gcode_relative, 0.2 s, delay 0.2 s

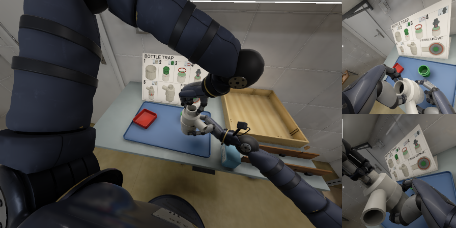R 434 104 122, -41 88 -24, 90 43 0, 61, tips 14 8 125, 24 84 125, 6 84 126, -10 42 56, -22 42 50. L 431 107 233, 1 0 -100, -36 -93 -1, 36, tips 14 -21 125, 24 -70 125, 6 -72 126, -10 -43 56, -22 -42 51. Camera 121 37 534, 60 31 -74, 46 -89 0

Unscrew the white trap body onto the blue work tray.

T1 G91 G1 X0.0 Y0.0 Z0.0 A0.0 B0.0 C0.0 S45.9
T1 M100 (thumb) 0.9 1.7 -1.0
T2 G91 G1 X-0.3 Y0.0 Z-0.2 A0.0 B0.0 C-4.1 S47.5
T2 M100 (thumb) 0.1 3.2 0.0
T2 M100 (index) 0.1 -3.6 0.0
T2 M100 (middle) 0.0 -1.8 0.1
T2 M100 (ring) 0.4 1.1 3.0
T2 M100 (little) -0.5 1.2 2.3
